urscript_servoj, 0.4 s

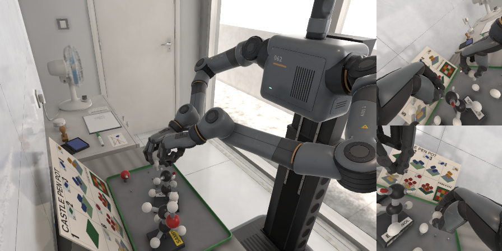R joints 21 66 -61 114 -13 -43 110, 558 -190 915, 32 25 -92, 94 -19 28, 18, tips 17 31 123, 25 65 124, 6 65 124, -14 43 56. L joints 55 41 -76 110 16 -52 66, 564 -65 996, 21 -13 -97, -81 53 -25, 0, tips 17 -40 123, 24 -52 124, 6 -50 124, -13 -42 61. Torso joints 741. Base. Camera 839 536 1481, -44 -76 -47, -87 49 2
servoj([0.3604, 1.1505, -1.0669, 1.9823, -0.2266, -0.7563, 1.9116]) # right
rq_move(208) # right
set_thumb([0.017, 0.031, 0.123]) # right
set_index([0.025, 0.065, 0.124]) # right
set_middle([0.006, 0.065, 0.124]) # right
set_ring([-0.014, 0.043, 0.056]) # right
servoj([0.9560, 0.7203, -1.3179, 1.9207, 0.2843, -0.9048, 1.1475]) # left
rq_move(255) # left
set_thumb([0.017, -0.040, 0.123]) # left
set_index([0.024, -0.052, 0.124]) # left
set_middle([0.006, -0.050, 0.124]) # left
set_ring([-0.013, -0.042, 0.061]) # left
set_torso([0.741])
set_base([0.000, 0.000, 0.0000])

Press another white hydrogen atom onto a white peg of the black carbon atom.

servoj([0.3586, 1.1565, -1.0614, 1.9869, -0.2205, -0.7456, 1.9145]) # right
rq_move(246) # right
set_thumb([0.019, 0.051, 0.116]) # right
set_index([0.024, 0.055, 0.121]) # right
set_middle([0.006, 0.055, 0.119]) # right
set_ring([-0.013, 0.043, 0.056]) # right
set_thumb([0.017, -0.043, 0.122]) # left
set_index([0.024, -0.049, 0.124]) # left
set_middle([0.006, -0.049, 0.124]) # left
set_base([0.000, 0.000, -0.0005])
